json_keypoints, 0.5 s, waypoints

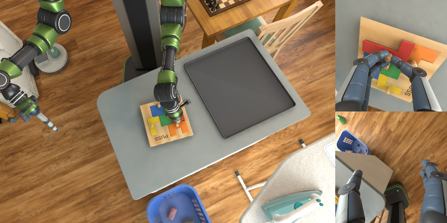R 639 -355 189, 33 -2 -94, -34 -93 -10, 126, tips 0 -75 146, 12 74 147, -12 74 147. L 556 215 60, -21 -2 -98, 86 47 -19, 2, tips 0 6 144, 12 -14 148, -12 -11 148. Base. Camera 889 235 1110, -31 -5 -95, -1 100 -4
{"right": {"points": [599.4, -352.4, 302.0, 664.6, -286.4, 196.5, 614.4, -422.7, 181.3], "thumb": [0.0, -74.9, 145.6], "index": [11.5, 73.6, 146.7], "middle": [-11.5, 73.6, 146.7]}, "left": {"points": [580.7, 217.9, 177.2, 565.2, 220.4, 57.7, 546.6, 210.3, 61.9], "thumb": [0.0, 6.4, 144.1], "index": [11.5, -13.7, 148.0], "middle": [-11.5, -10.8, 147.9]}, "base": [0.0, 0.0, 0.000]}

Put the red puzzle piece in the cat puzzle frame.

{"right": {"points": [599.1, -352.3, 302.1, 664.4, -286.4, 196.6, 614.1, -422.7, 181.5]}, "left": {"points": [578.4, 226.5, 169.6, 563.9, 221.7, 50.1, 546.6, 212.6, 54.3], "thumb": [0.0, 0.4, 141.5], "index": [11.5, -8.0, 146.4], "middle": [-11.5, -6.6, 146.5]}, "base": [0.0, -0.1, 0.000]}
